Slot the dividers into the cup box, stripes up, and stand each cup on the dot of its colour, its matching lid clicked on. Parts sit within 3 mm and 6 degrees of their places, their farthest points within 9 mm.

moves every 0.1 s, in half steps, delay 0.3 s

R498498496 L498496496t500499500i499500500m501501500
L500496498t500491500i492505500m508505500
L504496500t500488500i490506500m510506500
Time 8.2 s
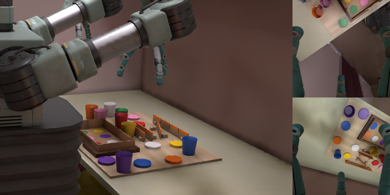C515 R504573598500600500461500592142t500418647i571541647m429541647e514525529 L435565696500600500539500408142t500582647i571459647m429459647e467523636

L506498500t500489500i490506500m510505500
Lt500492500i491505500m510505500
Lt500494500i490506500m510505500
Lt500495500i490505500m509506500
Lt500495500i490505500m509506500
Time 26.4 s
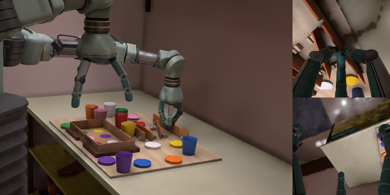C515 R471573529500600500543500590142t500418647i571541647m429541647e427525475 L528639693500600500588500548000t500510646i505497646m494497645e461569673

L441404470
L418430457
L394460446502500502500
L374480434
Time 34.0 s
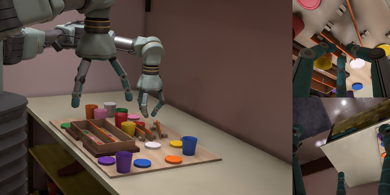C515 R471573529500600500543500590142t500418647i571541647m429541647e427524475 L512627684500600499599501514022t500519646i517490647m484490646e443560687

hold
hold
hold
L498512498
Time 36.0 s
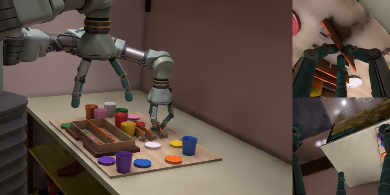C515 R471573529500600500543500590142t500418647i571541647m429541647e427524475 L517640687500600501600500510011t500513646i511494646m488493646e448564684

Lt500501500i501500500m504503500
Lm505504500
Lt500495498i494503497m505503497
Lt500487494i485508491m514508490
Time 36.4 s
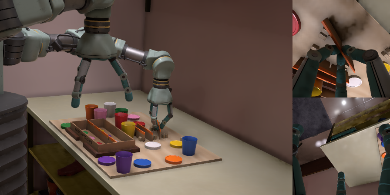C515 R471573529500600500543500590142t500418647i571541647m429541647e427524475 L517640687500600501600500510006t500512647i509495647m491495647e448564684

Lt500480489i478513484m521513482
Lt500480488i478514483m523514481
Li477513482
L498492498i478513483
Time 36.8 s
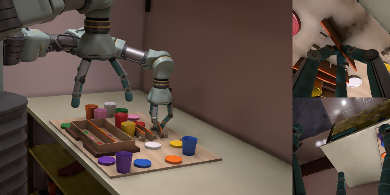C515 R471573529500600500543500590142t500418647i571541647m429541647e427524475 L517640687500600501600500510000t500510646i507496645m495496646e448564684

L498490498
hold
L496492498
L496494500
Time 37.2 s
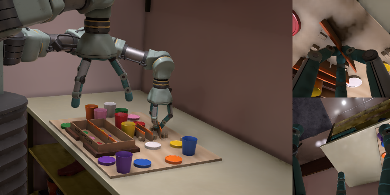C515 R471573529500600500543500590142t500418647i571541647m429541647e427524475 L517640687500600501600500510000t500510646i506496645m495496646e448564684

hold
hold
hold
L496476498
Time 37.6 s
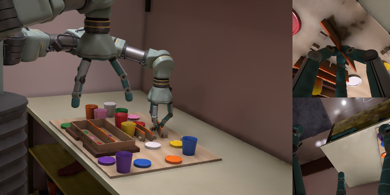C515 R471573529500600500543500590142t500418647i571541647m429541647e427524475 L517639687500600501600500510000t500510646i506496645m495496646e448564684

L494452496500502500500
L484416491500508500500
L467394483500520500500
L433402466502540500500
L400428449504562500500e418486549
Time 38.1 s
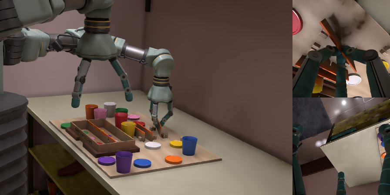C515 R472573529500600500543500590142t500418647i571541647m429541647e427524475 L517636687500600501600500509000t500510646i506496645m495496646e447562685

L372462434504580500500e400492552
L357482425504590500500e394496548
L351494421504594500500e393496542
L349498419504596498500e395492534
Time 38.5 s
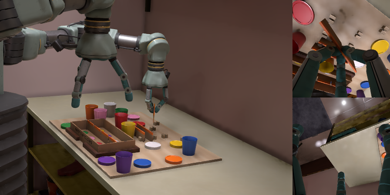C515 R471573529500600500543500590142t500418647i571541647m429541647e427525475 L507622682501600502599500487000t500509646i506496645m495496646e434559692

L351506421502594498500e403492525
L359516425502588500500t500481488m522513483e413494521
L386532440502572500500e436496512
L416540455500552500500
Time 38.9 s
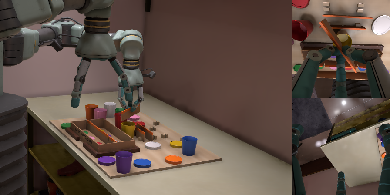C515 R471573529500600500543500590142t500418647i571541647m429541647e427525476 L485621670504600504580500440000t500509646i506496645m495496646e416558698

L451534476500530500500m522514482
hold
hold
hold
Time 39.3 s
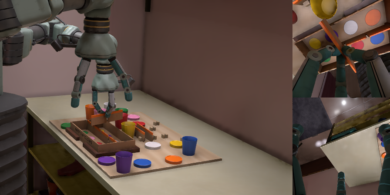C515 R471573529500600500543500590142t500418647i571541647m429541647e427525476 L468624661506600504553500415000t500509646i506496645m495496646e408558700

Lm522514481
hold
L496500498498500500500
L494506498496502498500
L494512498
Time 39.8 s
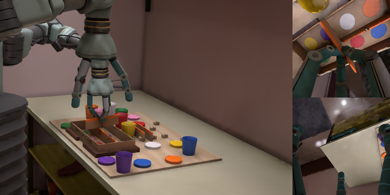C515 R471573529500600500543500590142t500418647i571541647m429541647e427525476 L466627660506600503548500412000t500509646i506496645m495496646e407557700

L494512498
L496512498
L496510498500502498500
L496512498500500500500
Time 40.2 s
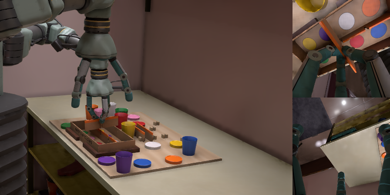C515 R471573529500600500543500590142t500418647i571541647m429541647e427525476 L465629659506600502547498412000t500509646i506496645m495496646e405558700

L496510498498500502500
L498510500496500504500
L500508500496500508500
L502512502496500508500t500481489m522514482
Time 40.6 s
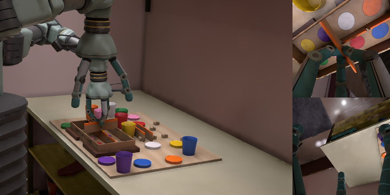C515 R471573529500600500543500590142t500418647i571541647m429541647e427525476 L465631659506600501547498412000t500509646i506496645m495496646e406558700

L502516500
L500516500498500504500
L498510500
hold
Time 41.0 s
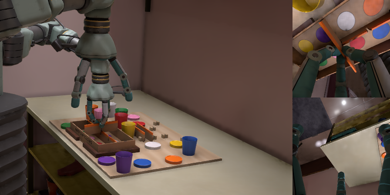C515 R471573529500600500543500590142t500418647i571541647m429541647e427525476 L465633659502600499547498412000t500509646i506496645m495496646e408558700

hold
hold
Lt500490495i488507493m512507492
Lt500499500i499500500m501500500
Lt500501500i501499500m499499500
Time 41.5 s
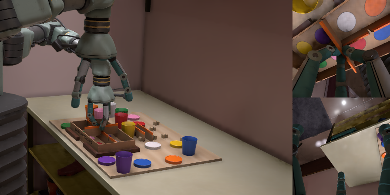C515 R471573529500600500543500590142t500418647i571541647m429541647e427525476 L465635659502600499547498412000t500509646i506496645m495496646e408558700

Lt500502499i502499499m498499499
Lt500503499i503499499m498499499
hold
hold
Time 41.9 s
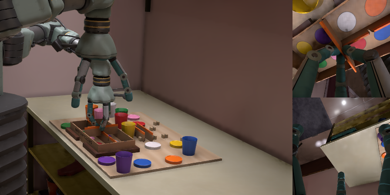C515 R471573529500600500543500590142t500418647i571541647m429541647e427525476 L465635660501600499547498412004t500512646i507494646m493495646e408558700

Li502500501m497499501
L498486498t500505501i506497502m492497501
L498466498502500502500
L500456494502498504500
L507460484i503499500
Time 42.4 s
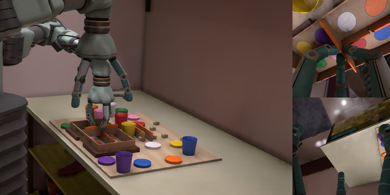C515 R471573529500600500543500590142t500418647i571541647m429541647e427525476 L465635660501600499547498412009t500514646i510494645m491493646e408558700

L511476478
L509492482
L504504490e516508497
L500514496e512508498
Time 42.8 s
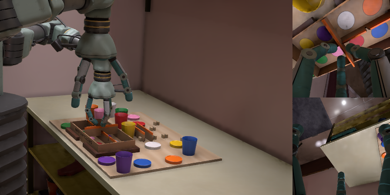C515 R471573529500600500543500590142t500418647i571541647m429541647e427525476 L466629658500600500548500412021t500519647i516491647m484491647e411557699

L498522498e508510500
L498526500e512510498
L496528500
L498526500m499499500
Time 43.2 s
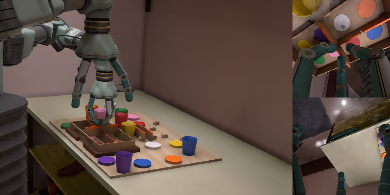C515 R471573529500600500543500590142t500418647i571541647m429541647e427525476 L467630657500600500548500412021t500519647i516491646m484491647e412558699

L498520500i500499501
hold
Li501499501m498499501
hold
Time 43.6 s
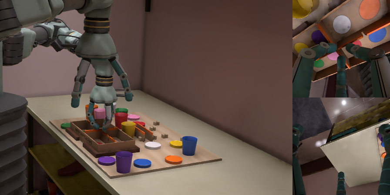C515 R471573529500600500543500590142t500418647i571541647m429541647e427525476 L467635657500600500548500412021t500519647i516491646m485491646e413559699

Lt500501500
hold
L498500500i502499501
L504482504500490500500t500501501
L516462509500476500500
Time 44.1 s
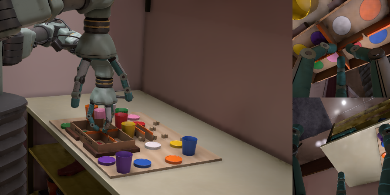C515 R471573529500600500543500590142t500418647i571541647m429541647e427525476 L467635657500600500548500412021t500518646i515491646m484490646e413559699

L537448521500452500500
L555448528500430500500t500496500i497502500m504502500
L569462536500414500500t500494498i493504497m507504497
L577480539500404500500t500497499i497502499m503502499e546510490
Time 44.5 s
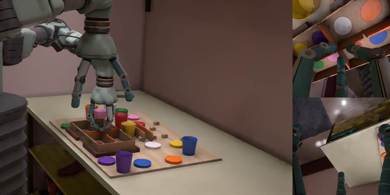C515 R472573530500600500543500590142t500418647i571541647m429541647e427525476 L469633658500600500553500415024t500519647i517490647m483490647e413559699

L580490543500400500500t500494498i493504497m506504497e550512488
L582496543500398498500t500490496i488507494m511507494e553512484
L580496543502398500500t500499500i499501500m501500500e557506482
L580496543502398500500t500505502i505497503m495497503e559504480
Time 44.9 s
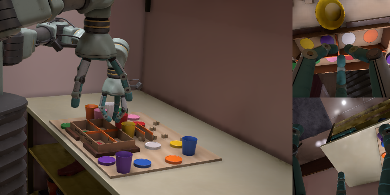C515 R471573529500600500543500590142t500418647i571541647m429541647e427525476 L480627663500600499586500448013t500515646i512492646m487493645e419560697

L577496541502402500500
L575496537502406498500
L559504530502424498500
L543510523502444498500
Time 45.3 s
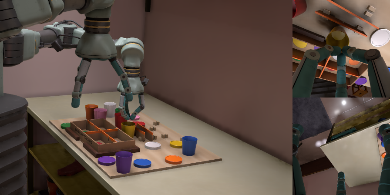C515 R471573529500600500543500590142t500418647i571541647m429541647e427525476 L493627671499600499600501502010t500513646i511494645m489494645e428561695

L522510513500468498500
hold
L500500502500496500500
hold
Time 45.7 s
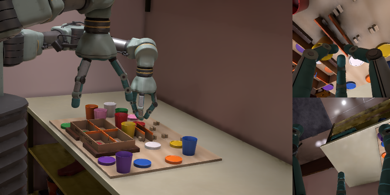C515 R472573529500600500543500590142t500418647i571541647m429541647e427525476 L503629676500600500591500542014t500515646i513492646m487492646e434561692

hold
hold
L496512498
L496526498
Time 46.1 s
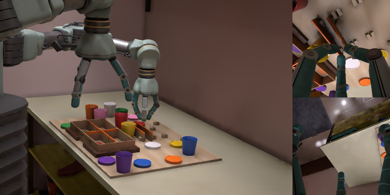C515 R471573529500600500543500590142t500418647i571541647m429541647e426525476 L504629676500600500589500546014t500515646i513492646m487492646e435561692

L496544498
L498548498
L498542498
L498530498
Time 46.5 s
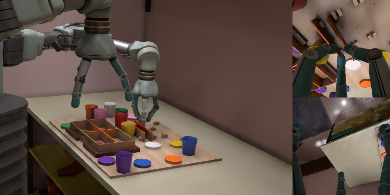C515 R471573529500600500543500590142t500418647i571541647m429541647e426525476 L504632676500600500589500546014t500515646i513492646m487492646e435561692

L498516498
hold
hold
Lt500496500i497502500m503502500
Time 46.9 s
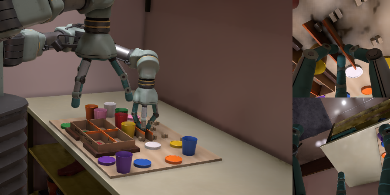C515 R471573529500600500543500590142t500418647i571541647m429541647e427525476 L504639676500600500589500546014t500515646i513492646m487492646e437562691

Lt500495500i496503500m504502500
Lt500495500i496503500m504502500
Lt500495500i496503500m504502500
Lt500501500i499500500m504503500
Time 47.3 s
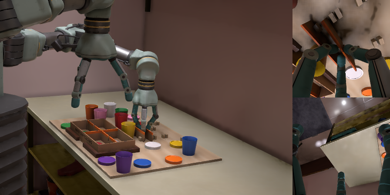C515 R471573529500600500543500590142t500418647i571541647m429541647e427525476 L504640676500600500589500546011t500513647i512493647m488493647e437562691

Lt500501499i500500499m505503499
Lm506504499
Lt500493497i493505496m506504496
Lt500485493i483510490m513508490
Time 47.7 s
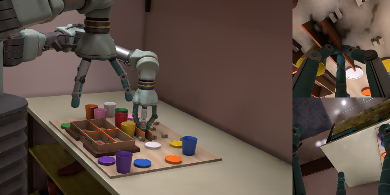C515 R471573529500600500543500590142t500418647i571541647m429541647e427525476 L504640676500600500589500546006t500512647i509494647m492495647e437562691

Lt500479488i476514483m520512483
Lt500479488i477514483m522514482
L498492498
L498490498i478514483m521514483
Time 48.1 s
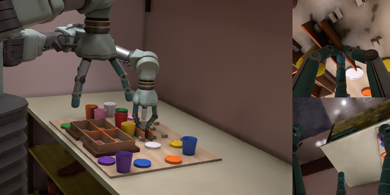C515 R471573529500600500543500590142t500418647i571541647m429541647e427525476 L504640676500600500589500546000t500509646i506495645m495496646e437562691

hold
L496492500i478514482
hold
hold
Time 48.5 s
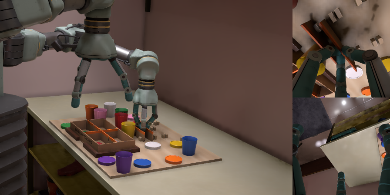C515 R471573529500600500543500590142t500418647i571541647m429541647e427525476 L504639676500600500589500546000t500509646i506495645m495496646e437562691

hold
hold
L498476498
L496452496502504500500
L486416486502516500500
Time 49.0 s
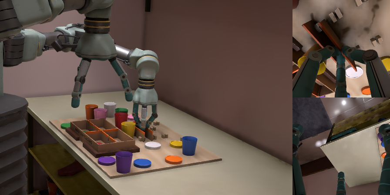C515 R471573529500600500543500590142t500418647i571541647m429541647e427525476 L504639676500600500589500546000t500509646i506495645m495496646e436562691

L473394475502534500500
L456402457502556500500
L444428446502576500500
Re504502506 L436462436504588502500e476502511
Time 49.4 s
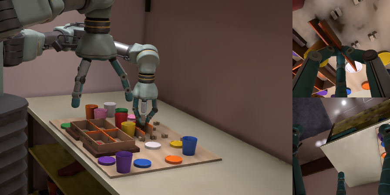C515 R472573529500600500543500590142t500418647i571541647m429541647e426525476 L502629675500600501592500540000t500509646i506495645m495496646e434561692

L432482434504596502500
L432494432504598500500
L430496432504598500500m520515483
L430498430504598500500
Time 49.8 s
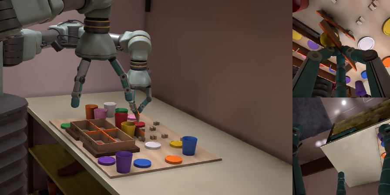C515 R471573529500600500543500590142t500418647i571541647m429541647e427525476 L494620666501600503600500496000t500509646i506495645m495496646e429560694

L428498430504596500500
Re504502504 L432504434502594498500e488502504
L436514438502588498500e490504504
L448528450500572498500
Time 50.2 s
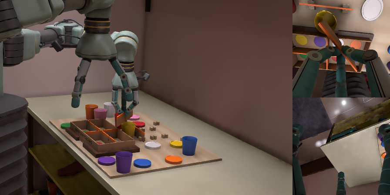C515 R471573529500600500543500590142t500418647i571541647m429541647e427525476 L483620655503600504583500445000t500509646i506495645m495496646e425560695

L461538463500552500500
L477532481500528500500
L488518490
L494504496500504500500
